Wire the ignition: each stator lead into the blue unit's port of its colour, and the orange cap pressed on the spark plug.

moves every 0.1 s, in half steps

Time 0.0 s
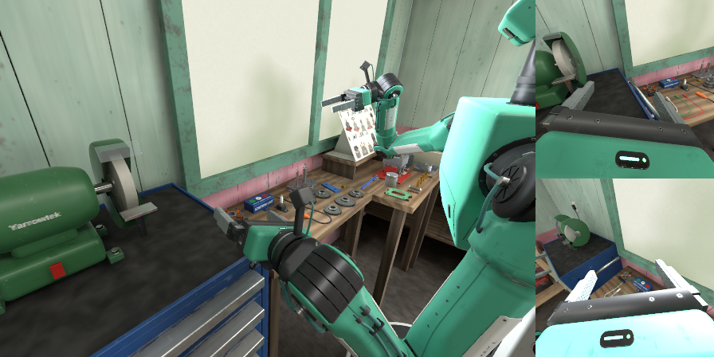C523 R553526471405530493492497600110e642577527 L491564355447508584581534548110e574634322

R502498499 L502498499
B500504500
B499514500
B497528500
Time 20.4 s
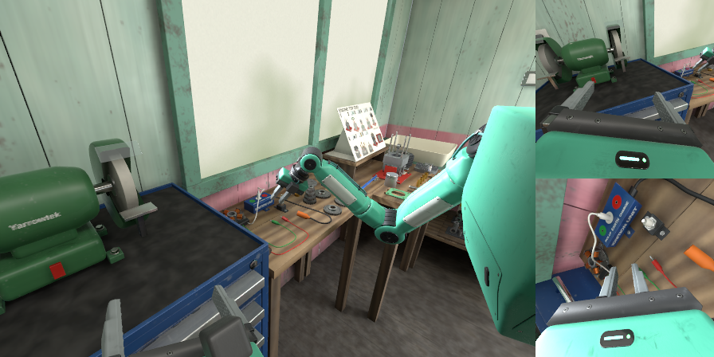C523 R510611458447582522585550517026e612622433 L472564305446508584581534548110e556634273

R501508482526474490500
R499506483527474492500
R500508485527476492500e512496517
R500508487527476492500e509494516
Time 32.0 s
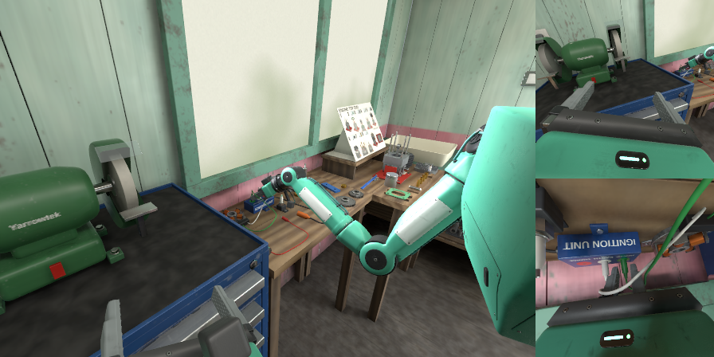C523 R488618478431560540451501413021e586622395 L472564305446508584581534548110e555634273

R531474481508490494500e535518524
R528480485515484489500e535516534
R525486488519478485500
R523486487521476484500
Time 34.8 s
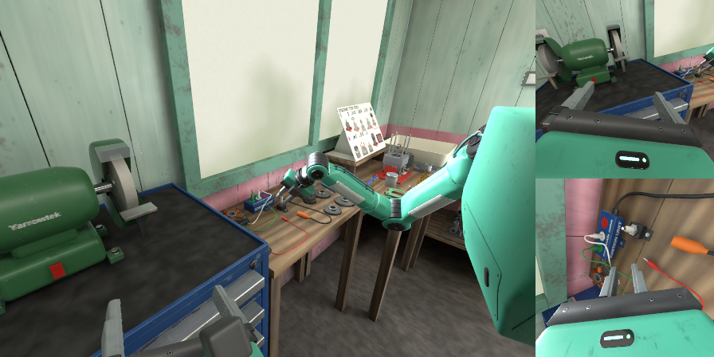C523 R515611460450577539581557491026e621618444 L472564305446508584581534548110e555634273

R511504495523474483500e510486522
R511506495522474481500
R509506496520476482500
R508506494520476482500
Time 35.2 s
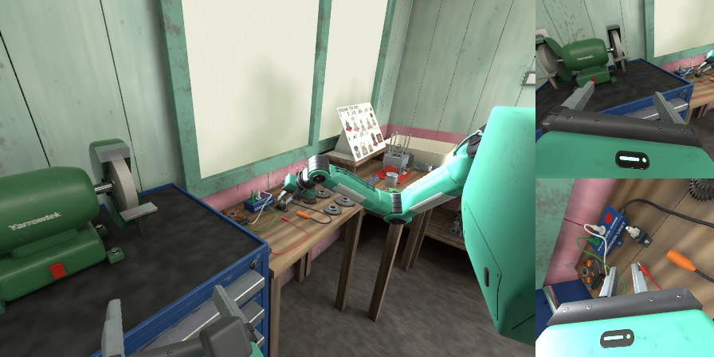C523 R517613459453577543588545516026e623615449 L472564305446508584581534548110e555634273

R508508494520474482500
R507508497520474482500
R507508497523476483500
R505508498523476483500
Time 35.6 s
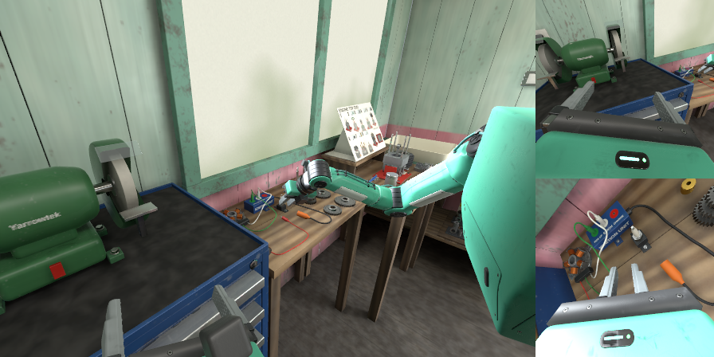C523 R518615458455576547588528539026e625611455 L472564305446508584581534548110e555634273

R505508498520476482500
R504508498520476482500
R504510498519476485500
R504510498518478485500
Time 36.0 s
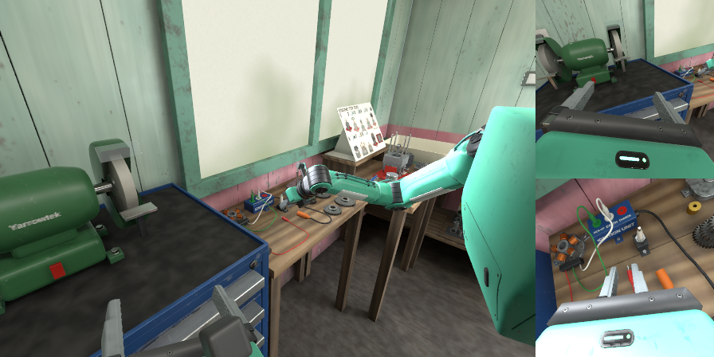C523 R519617458456574550582511556026e626606459 L472564305446508584581534548110e555634273

R502506499514482487500
R502504499511486491500
R502502499506492495500
hold
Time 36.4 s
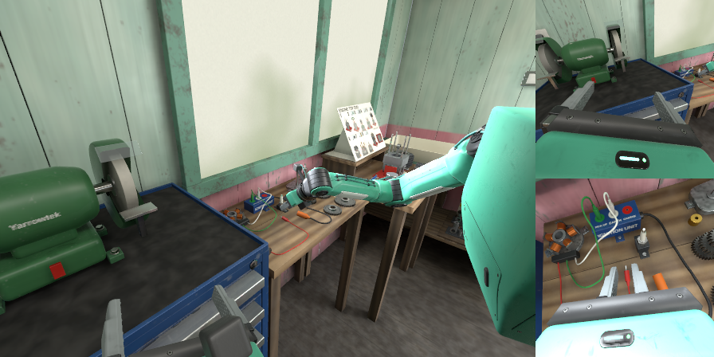C523 R519619458456573552576500565026e626604461 L472564305446508584581534548110e555634273

hold
R503510497497502497500
R503522497492502493500
R503532497490500492500e497512488
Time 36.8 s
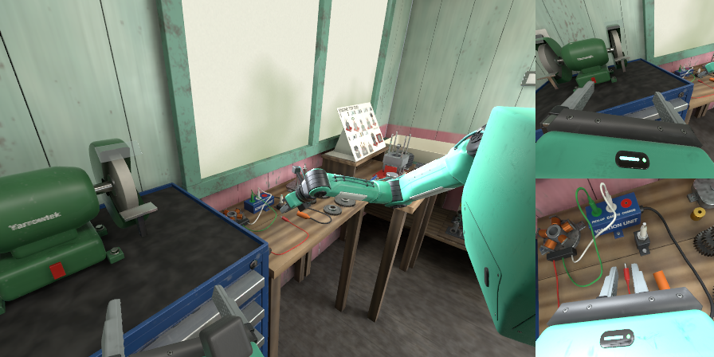C523 R519621458458576550577500564026e626605461 L472564305446508584581534548110e555634273

R503538497490500492500
R503538497493500494500
R501530497
R501524497
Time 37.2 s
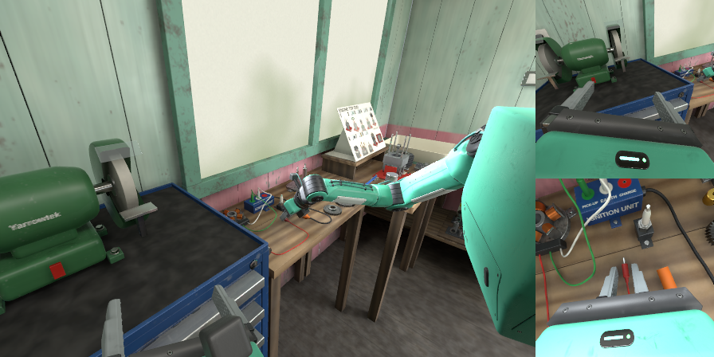C523 R519630457461580546577500564026e627607459 L472564305446508584581534548110e555634273

R502516499
R502508499
hold
hold
R502500499500500500474
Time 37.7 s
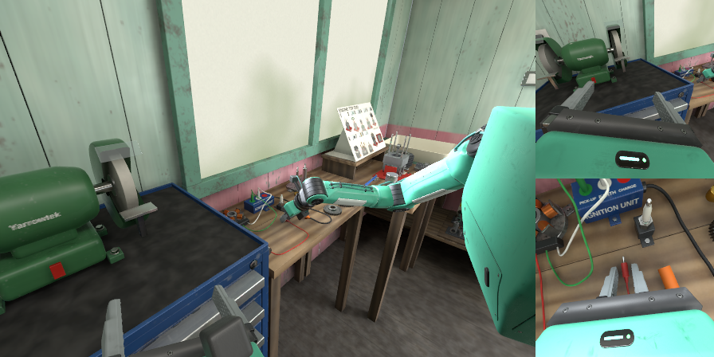C523 R519631457461580546577500564026e627607458 L472564305446508584581534548110e555634273

hold
hold
hold
hold
hold
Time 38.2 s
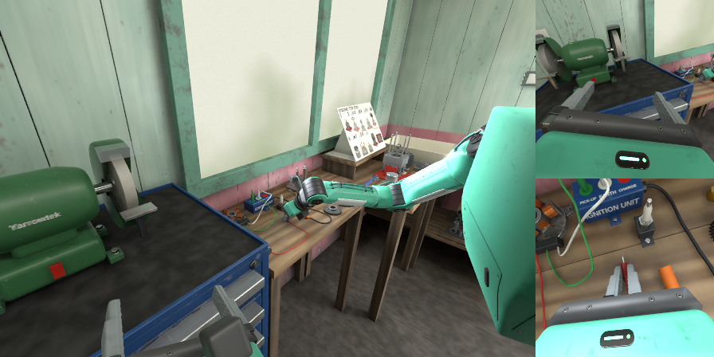C523 R519631457461580546577500564011e627607458 L472564305446508584581534548110e555634273

R504478498496502502500
R505454496493508503500
R505442496485516507500
R503442497481522511500
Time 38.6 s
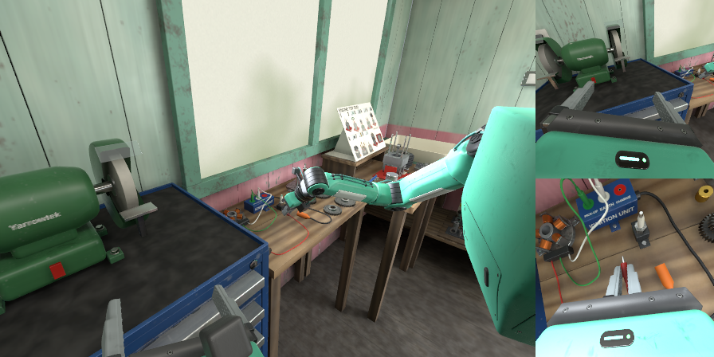C523 R520622457462582543582508557011e626607459 L472564305446508584581534548110e555634273

R501444502477524513500
R499448503477526513500
R498452505478526514500e478508486
R495454509478526514500e477510484
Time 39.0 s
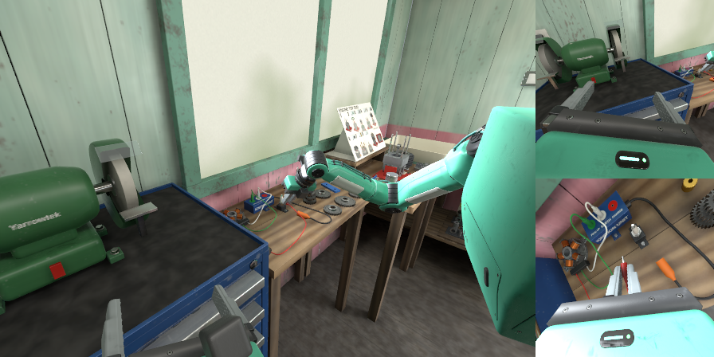C523 R519612458461585536589526538011e622608457 L472564305446508584581534548110e555634273

R494458511475526513500
R491462513475526513500
R490464516477526513500
R489466518478526514500
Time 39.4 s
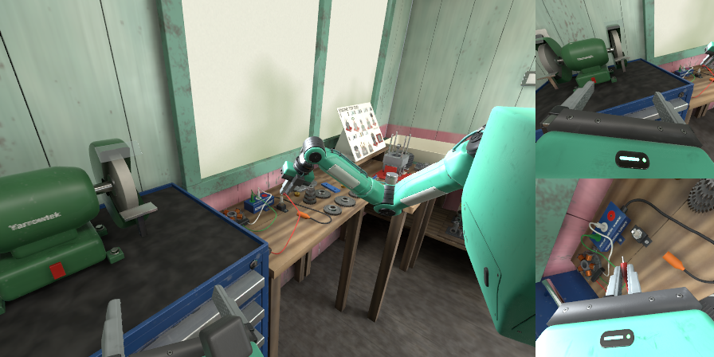C523 R517604461458586528591539514011e617609454 L472564305446508584581534548110e555634273

R488470523478524514500
R487474524477524513500
R486476526477526513500
R483478525478526514500
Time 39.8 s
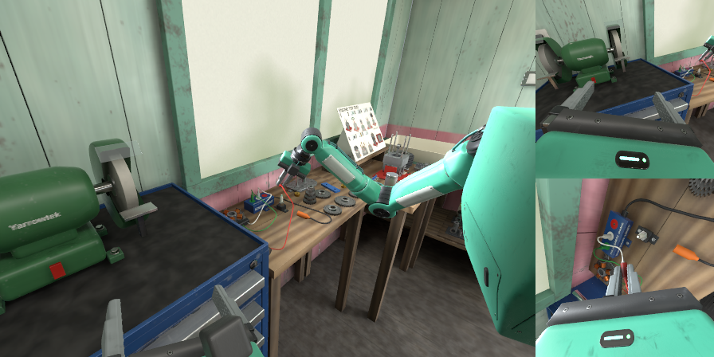C523 R514598467454586521587549489011e612609452 L472564305446508584581534548110e555634273

R484482527478526514500
R484484527477526513500
R483488530477526513500e474504481
R481490531478526514500e473504479
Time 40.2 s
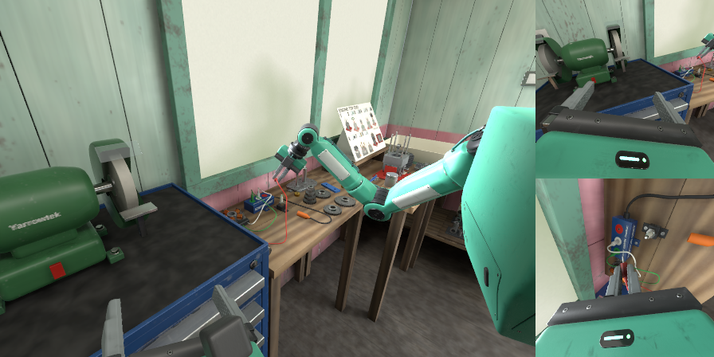C523 R510596473449585515577553463011e607610449 L472564305446508584581534548110e555634273

R483492530478526514500
R483494530478526514500
R483498530477524513500
R484500527477524513500
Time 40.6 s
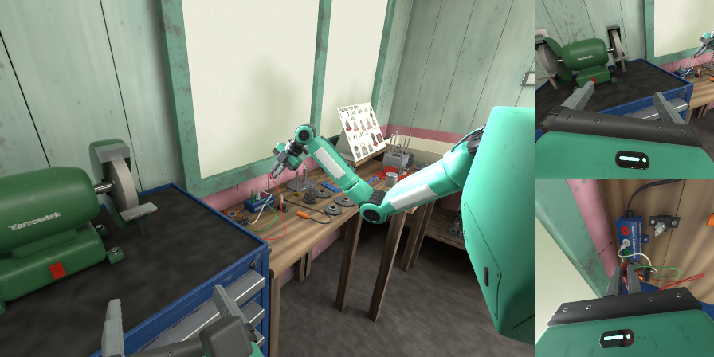C523 R505595480443581510562551441011e602610445 L472564305446508584581534548110e555634273

R486504526478526514500
R487506524478526514500
R487508524477526513500
R488510521477526513500
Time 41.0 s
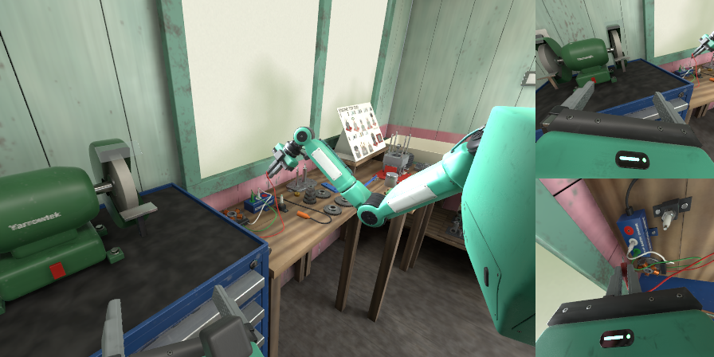C523 R502597486437577508544544422011e599612442 L472564305446508584581534548110e555634273

R489512518477526513500
R490514518478526514500
R492516512478526514500e485514467
R494518511477526513500e486514465
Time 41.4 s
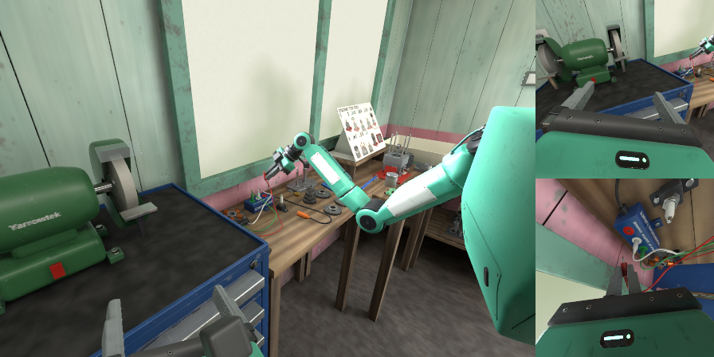C523 R500600489431572508525534410011e597614436 L472564305446508584581534548110e555634273

R495520509477526513500
R497524508476524515500
R498526505476526515500
R499526503477526513500
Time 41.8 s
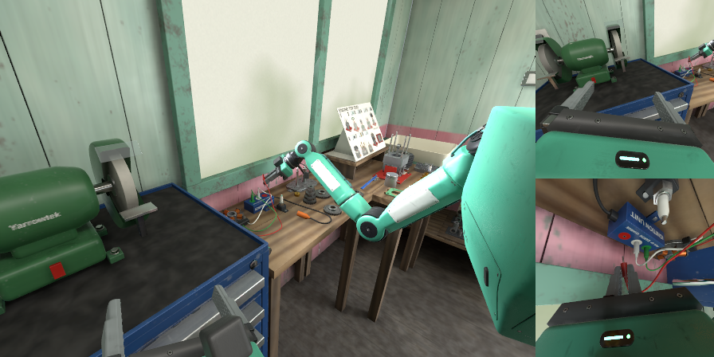C523 R499607491425565510501516401011e595618428 L472564305446508584581534548110e555634273

R500526500479524512500
R500526500481522511500
R500522500484518509500
R502516499488514508500
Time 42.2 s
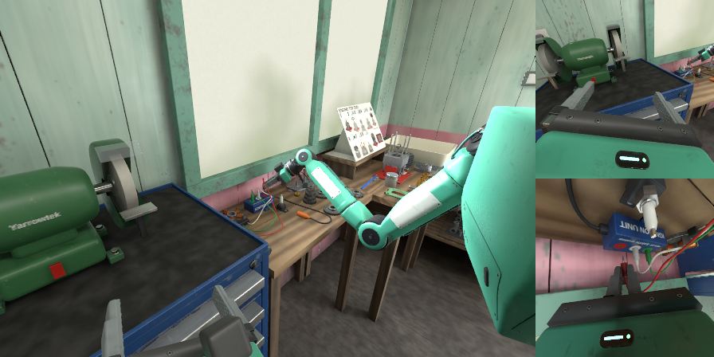C523 R499612491421561513486502401011e595621421 L472564305446508584581534548110e555634273

R502508499493508503500
hold
R502498499
hold
hold
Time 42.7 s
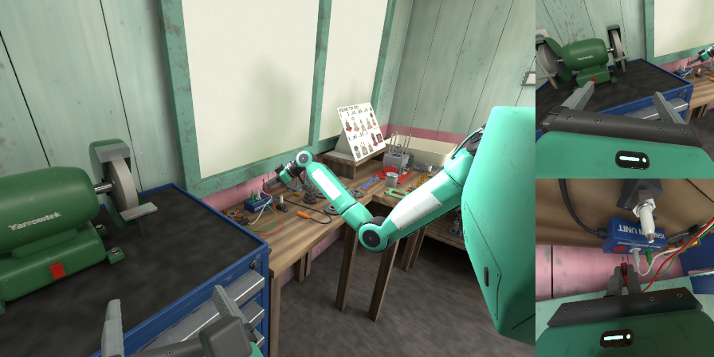C523 R499613491421560513484500401011e595621419 L472564305446508584581534548110e555634273

R503504503502500504500
R504510505502500505500
R503512503502500505500
R502510499
